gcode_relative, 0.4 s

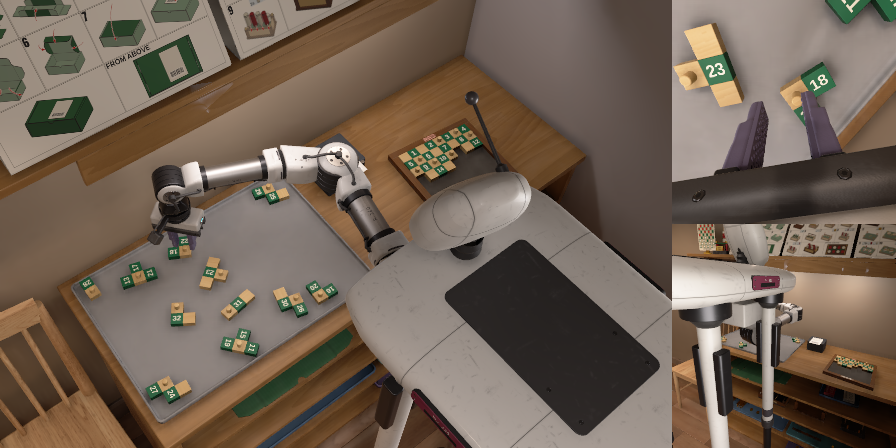R 757 245 79, -1 0 -100, 76 65 -1, 31. Base. Camera -222 616 1593, 44 -37 -82, -62 -78 3

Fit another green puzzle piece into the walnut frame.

G91 G1 X17.7 Y82.8 Z-5.7 A0.0 B0.1 C8.3 S30.6
